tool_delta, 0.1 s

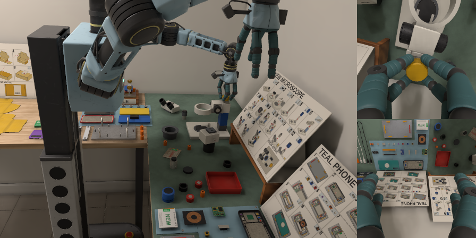R 190 189 679, 0 100 0, -12 0 99, 112, tips 19 -66 131, 19 66 131, -19 66 131, -19 -66 131. L 264 534 1303, 1 100 1, -38 -1 92, 9, tips 19 14 131, 19 -12 132, -19 -14 131, -19 15 131. Base. Camera 1530, 3 46 89, 100 -7 0

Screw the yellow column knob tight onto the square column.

R500500500 L499501500500500573491t500487494i500519490m500519491r500482491 B500500500
